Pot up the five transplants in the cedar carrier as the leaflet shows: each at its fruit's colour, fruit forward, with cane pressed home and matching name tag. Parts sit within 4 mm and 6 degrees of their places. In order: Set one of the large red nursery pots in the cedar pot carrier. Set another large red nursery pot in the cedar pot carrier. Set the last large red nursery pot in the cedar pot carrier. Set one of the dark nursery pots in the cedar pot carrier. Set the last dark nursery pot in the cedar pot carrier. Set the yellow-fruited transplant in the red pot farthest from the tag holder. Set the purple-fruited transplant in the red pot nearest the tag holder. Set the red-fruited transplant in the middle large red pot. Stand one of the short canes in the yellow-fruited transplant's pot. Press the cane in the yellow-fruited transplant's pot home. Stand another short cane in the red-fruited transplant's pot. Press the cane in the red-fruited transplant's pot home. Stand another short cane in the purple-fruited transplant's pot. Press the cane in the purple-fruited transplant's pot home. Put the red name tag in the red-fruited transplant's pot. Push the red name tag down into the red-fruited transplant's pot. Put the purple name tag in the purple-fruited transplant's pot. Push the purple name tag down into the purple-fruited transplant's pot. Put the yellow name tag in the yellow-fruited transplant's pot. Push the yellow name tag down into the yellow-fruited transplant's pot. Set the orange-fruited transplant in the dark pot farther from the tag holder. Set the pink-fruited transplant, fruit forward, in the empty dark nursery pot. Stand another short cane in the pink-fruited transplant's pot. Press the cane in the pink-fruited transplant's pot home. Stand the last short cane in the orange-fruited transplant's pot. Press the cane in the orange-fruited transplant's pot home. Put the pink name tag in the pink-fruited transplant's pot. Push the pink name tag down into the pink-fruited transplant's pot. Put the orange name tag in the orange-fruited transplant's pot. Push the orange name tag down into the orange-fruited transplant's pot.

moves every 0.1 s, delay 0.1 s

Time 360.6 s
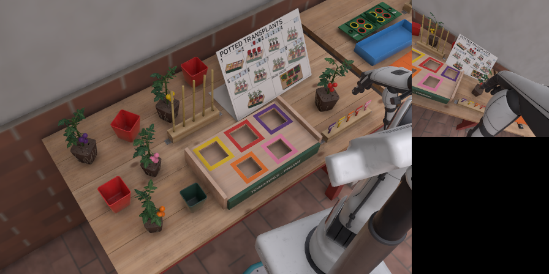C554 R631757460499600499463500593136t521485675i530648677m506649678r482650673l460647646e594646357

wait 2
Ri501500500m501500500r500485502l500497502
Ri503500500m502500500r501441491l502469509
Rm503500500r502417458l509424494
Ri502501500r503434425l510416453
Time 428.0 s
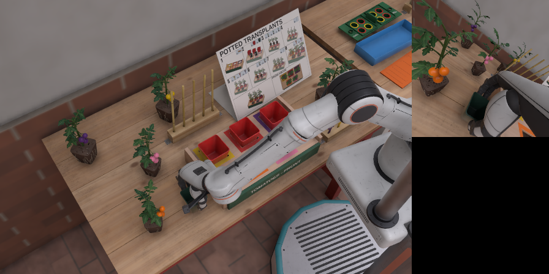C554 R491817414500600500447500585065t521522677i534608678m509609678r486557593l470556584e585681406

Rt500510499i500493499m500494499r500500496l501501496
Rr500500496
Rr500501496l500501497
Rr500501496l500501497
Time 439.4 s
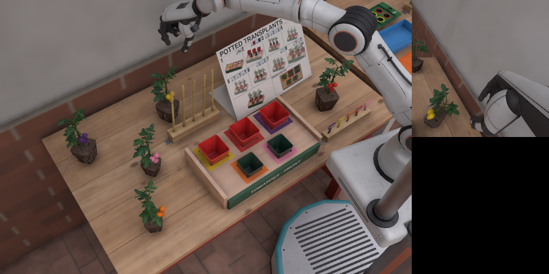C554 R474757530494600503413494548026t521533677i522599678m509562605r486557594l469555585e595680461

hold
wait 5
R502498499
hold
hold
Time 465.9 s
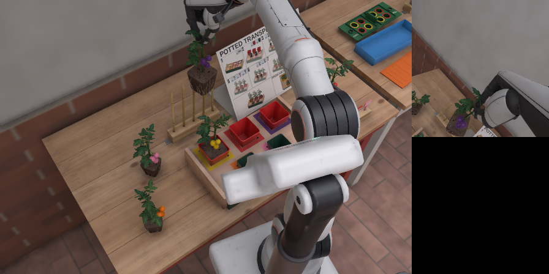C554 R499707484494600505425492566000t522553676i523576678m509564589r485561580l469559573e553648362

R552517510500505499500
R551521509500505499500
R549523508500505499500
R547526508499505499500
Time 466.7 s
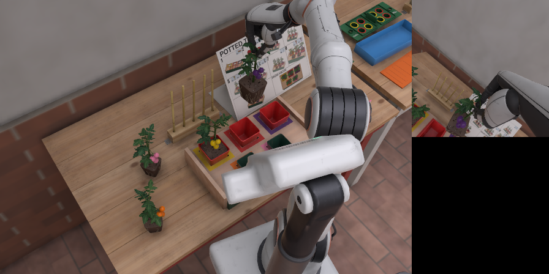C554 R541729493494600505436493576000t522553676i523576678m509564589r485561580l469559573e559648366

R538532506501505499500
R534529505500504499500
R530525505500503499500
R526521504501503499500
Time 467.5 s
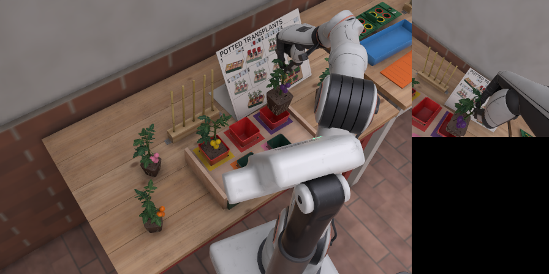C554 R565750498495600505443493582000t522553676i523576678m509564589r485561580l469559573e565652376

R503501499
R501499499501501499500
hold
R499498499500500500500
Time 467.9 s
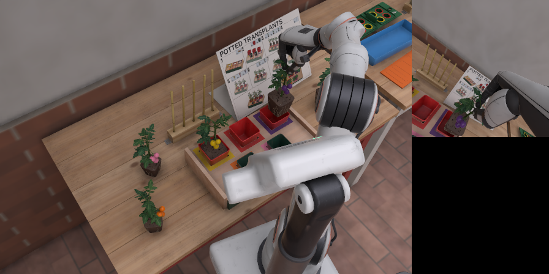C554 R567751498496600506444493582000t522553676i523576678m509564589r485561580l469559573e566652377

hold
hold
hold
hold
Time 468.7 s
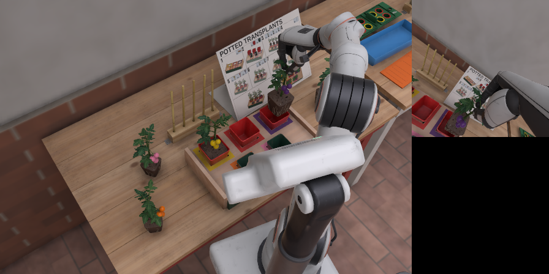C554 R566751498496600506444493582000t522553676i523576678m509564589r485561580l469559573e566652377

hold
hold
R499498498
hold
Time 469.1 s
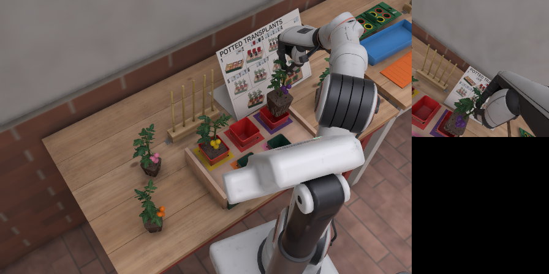C554 R566751498496600506444493582000t522553676i523576678m509564589r485561580l469559573e566652377

R498498499
R497498499500499500500
R496498498
R496498498
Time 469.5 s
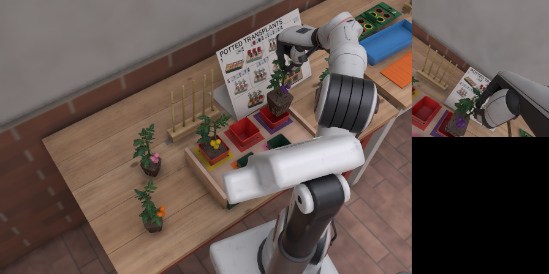C554 R565751498496600506443493582000t522553676i523576678m509564589r485561580l469559573e565652377

R496497498
R497498498500499500500
R497498498
hold
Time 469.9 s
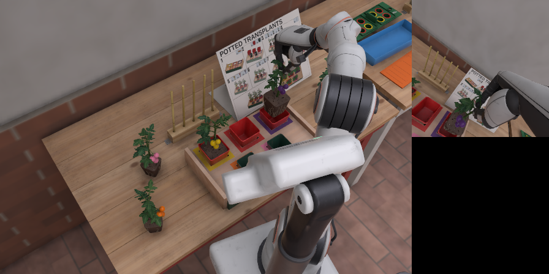C554 R563751497496600506442493581000t522553676i523576678m509564589r485561580l469559573e565652376

hold
hold
hold
hold
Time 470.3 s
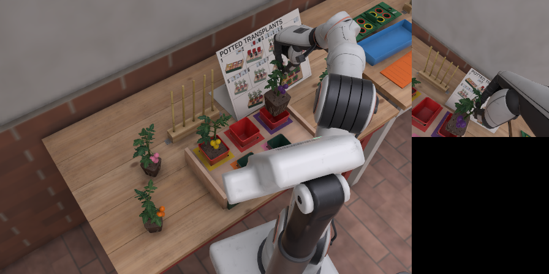C554 R563750497496600505442493581000t522553676i523576678m509564589r485561580l469559573e565652376

hold
R499508498
R499517498
R500522499
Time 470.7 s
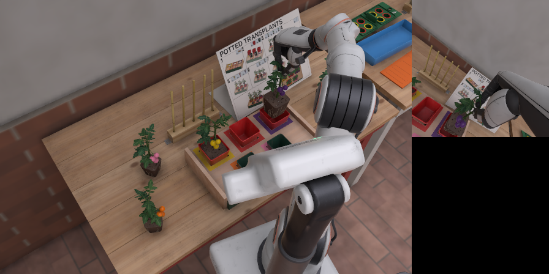C554 R563752497496600505442493581000t522553676i523576678m509564589r485561580l469559573e565652377

R500521500t501508498i502491497
R500521499
R500520498
R500520498
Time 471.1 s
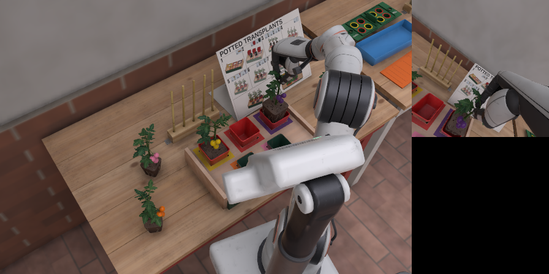C554 R563763497496600505442494581000t522552676i524575678m509564589r485561580l469559573e566654381

R500520499
R500518499
R500513499
R500507498
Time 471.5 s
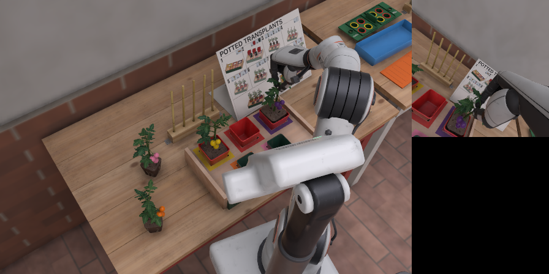C554 R563771497496600505442493581000t522552676i524575678m509564589r485561580l469559573e567656384

hold
hold
hold
hold
R500499499500501500500
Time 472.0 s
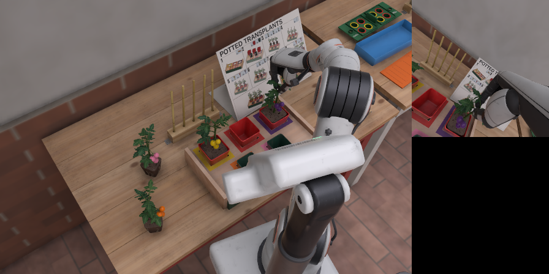C554 R563774497496600505442493581000t522552676i524575678m509564589r485561580l469559573e567656385

R500501499500502500500
R500502499500502500500
R500503499t501507498i500494498
R500502499500501500500t500502499i500498499
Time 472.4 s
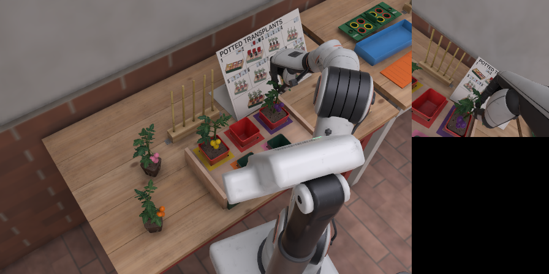C554 R563774497496600505444493583000t522552676i524575678m509564589r485561580l469559573e567656385

Rt500499500i500501500
Rt500499500
Rt500498500i500502500
Rt500497500i500502500
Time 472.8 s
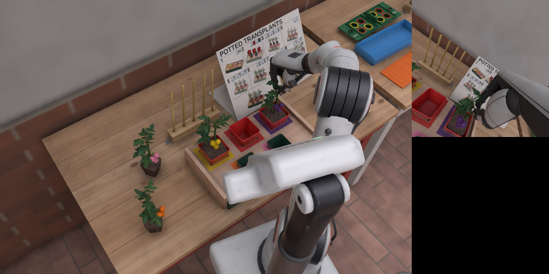C554 R563775497496600505445493583000t522551676i524577678m509564589r485561580l469559573e567656386

Rt500494500i499508500m500499502r500499502l500499502
Rt500490500i498513500m500501505r500498506l500500504
Rt500486500i498517500m500499506r500499505l500499505
Ri499514500m500496507r500498509l502496505
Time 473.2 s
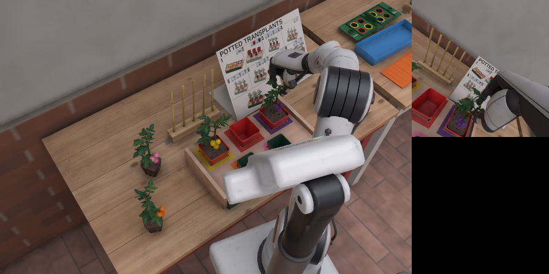C554 R563775497496600505445493583012t522542676i523588678m509564593r486559584l468559576e567656386

Ri499508500m500497507l502497505
Rm499499506r500499506l501499505
Rr500500503l500501504
Rm500500503r500500502l500500503
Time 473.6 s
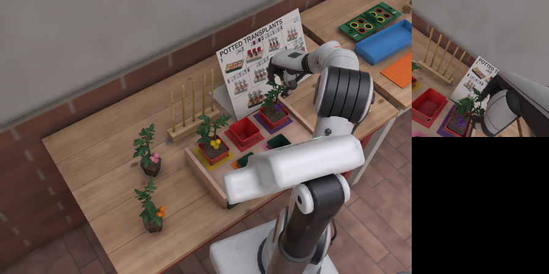C554 R563775497496600505445493583025t521534676i521599678m509560602r486557592l470556582e567656386

Rm500501503
hold
hold
R500485499m500501501
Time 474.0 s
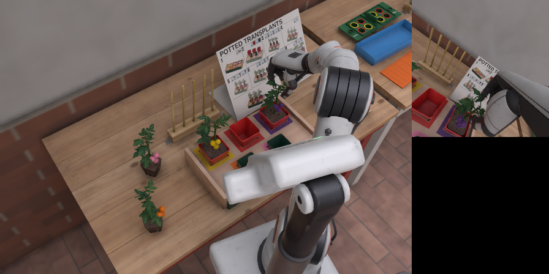C554 R563775497496600505445494583025t521533676i521599678m509561604r486557594l469555585e567656386

R500470499m500501501
R501459499501500500500
R504459500t500499500i500501500
R520466507500502500500
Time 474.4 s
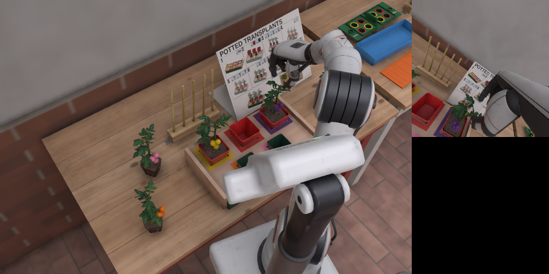C554 R563765497496600506445493583026t521533676i521599678m509562605r486557594l469555585e566654381

R537477514499504500500
R546486518499505501500
R549490520500506500500
R549492520500506500500
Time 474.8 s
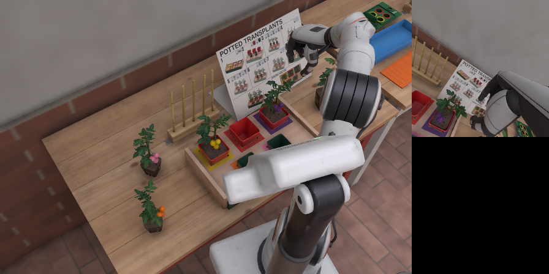C554 R579753504496600506450493586027t521533676i522600678m509562605r486557594l470555585e569655382

R549494519500506499500
R549497519500506499500
R549499519501505499500
R550501520501506499500
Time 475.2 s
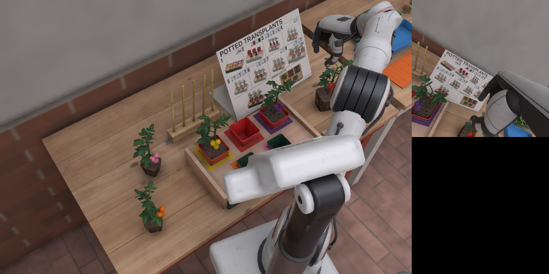C554 R601751513496600505457494590027t521533676i522601678m509562605r486557594l470555585e578662391

R550502520501506499500
R548504519501506499500
R548507519502506499500
R547509519502505499500
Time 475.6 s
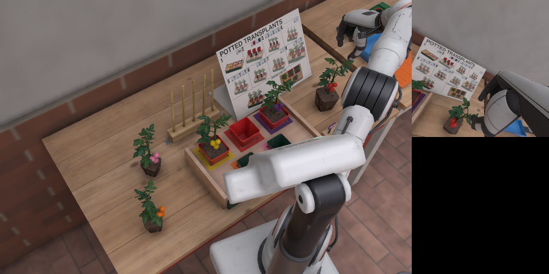C554 R623753523497600505465494594027t521533676i522601678m509562605r486557594l470555585e589673401

R542509517501505499500
R533507513501504499500
R523505509502503499500
R512502504
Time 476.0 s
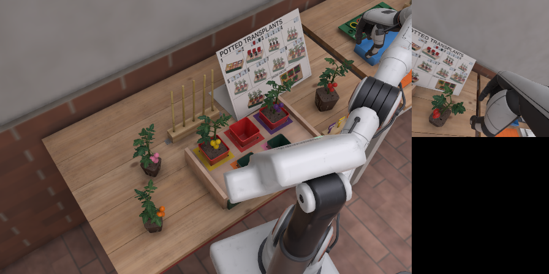C554 R640757530497600505471494596027t521533676i522601678m509562605r486557594l470555585e599690409

R502499501501501499500
hold
hold
hold
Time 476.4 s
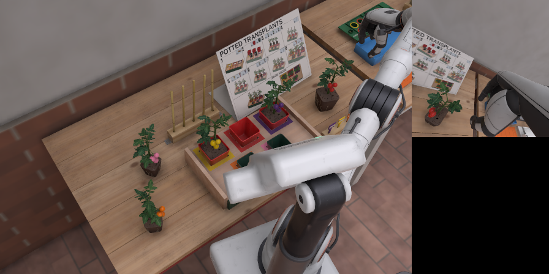C554 R642758531498600506472493596027t521533676i522601678m509562605r486557594l470555585e600693410

hold
hold
R488500496
R475501494
R465501492
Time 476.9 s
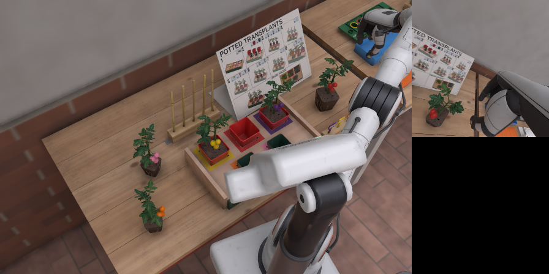C554 R639758530498600506472493596027t521533676i522601678m509562605r486557594l470555585e599690409

R463502491
R465507491
R470513492
R482521495
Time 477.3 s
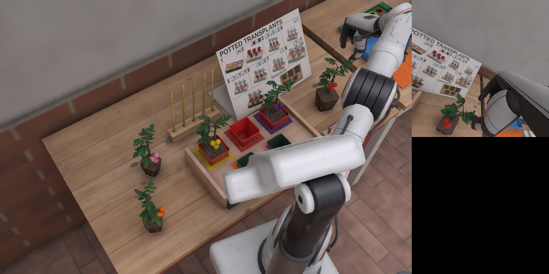C554 R624761527498600507473493596027t521533676i522601678m509562605r486557594l470555585e590678404

R493525497
R498528498
R499527499t500502500i500498500
R499524499t500508500i500493500
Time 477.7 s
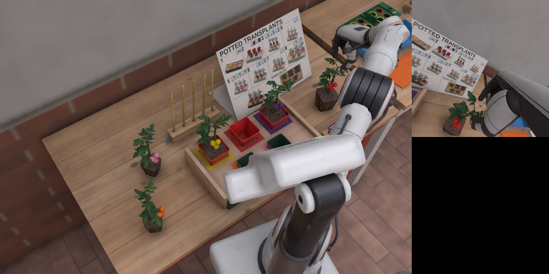C554 R620771526498600506473493596027t521533676i522601678m509562605r486557594l470555585e589677405

R500518499t500511500i500489500
R499509498t500510500i500489500
R500502498t500509500i501489500
Rt500509500i501489500
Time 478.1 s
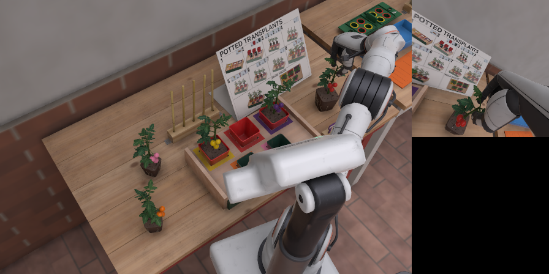C554 R620780526498600506472493596012t522543676i522590678m509562605r486557594l470555585e590680407

Rt500502500i501495500
Rt500503500i501495500
Rt499503500i500495500
Rt500504500
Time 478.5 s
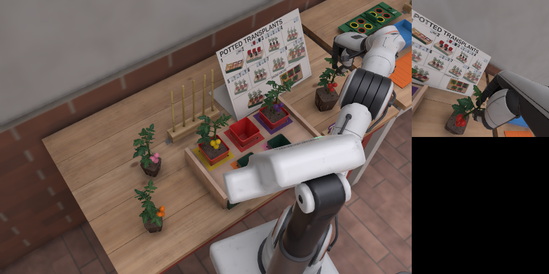C554 R620780526498600506472493596000t522550676i523580678m509562605r486557594l470555585e590680407

Rt500504500i500494500
Rt500502499i500497499
Rt500505498i501493497m500500498r500500498l501500498
Rt501508497i502492496m500499495r500500496l501501496
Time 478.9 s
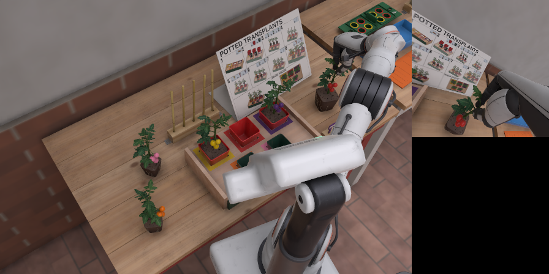C554 R620780526498600506473493596000t521551677i523575679m509562605r486557594l470555584e590680407

Rt501508498i501499499r500500496
Rm500500495r500500496l501501496
Ri500495498m500500495r500500496l500501497
Rt500504499m500500496r500501496l500501497
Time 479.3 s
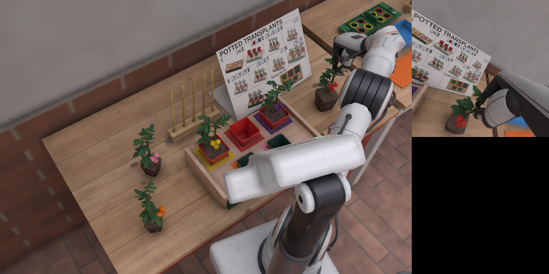C554 R621780526498600506472493596000t522553676i524577679m509561599r486557588l470557579e590680407

Rm500500496r500501496l500501497
Rm500501496r500501496l500501497
Rt501505499i501493498r500501497l500501497
R499497499m500501497r500502498
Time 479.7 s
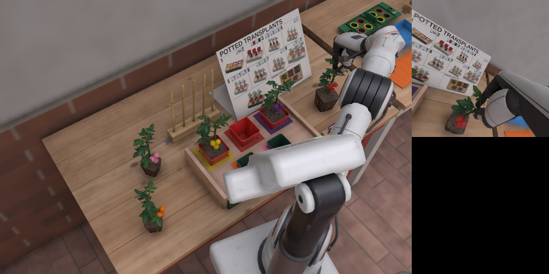C554 R620780526498600506472493596000t521553676i523577678m509562593r486558583l469558575e590680407

Rt501506498m500501498r499502498
Ri501493497m500501498r499502498l500500499
Rt501507498m500501498
Rr500501498
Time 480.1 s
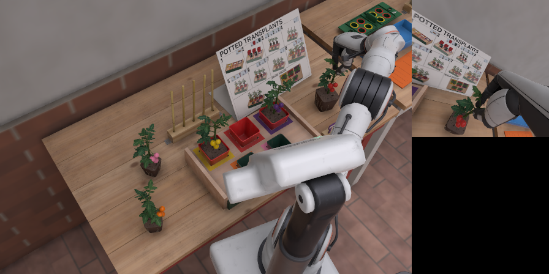C554 R620780526498600506472493596000t521552676i523576678m509564591r485560581l469559573e590680407

Rl501501499
R499497498m500500499
R499495498
R499492497t501508498i501492498
